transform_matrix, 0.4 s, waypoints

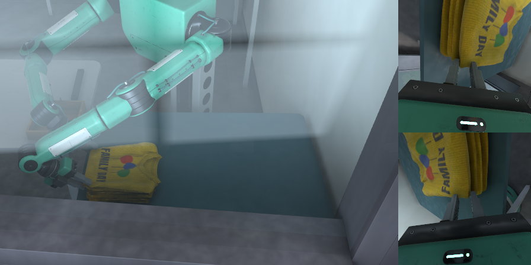R 554 55 90, -35 58 -73, 47 -56 -68, 24. L 685 162 90, -51 45 -73, -48 56 68, 22. Base. Camera 1221 1000 1230, -59 -42 -69, -60 80 3
right matrix: 0.806 0.475 -0.354 0.554 0.587 -0.564 0.580 0.055 0.075 -0.675 -0.734 0.090; gripper: 0.024
left matrix: -0.717 -0.475 -0.509 0.685 -0.693 0.561 0.453 0.162 0.071 0.678 -0.732 0.090; gripper: 0.022
base: 0.000 0.000 0.000

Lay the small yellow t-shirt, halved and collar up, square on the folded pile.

right matrix: 0.803 0.499 -0.326 0.568 0.591 -0.596 0.543 0.038 0.077 -0.629 -0.774 0.107; gripper: 0.025
left matrix: -0.723 -0.499 -0.477 0.699 -0.686 0.596 0.417 0.144 0.076 0.629 -0.774 0.107; gripper: 0.025
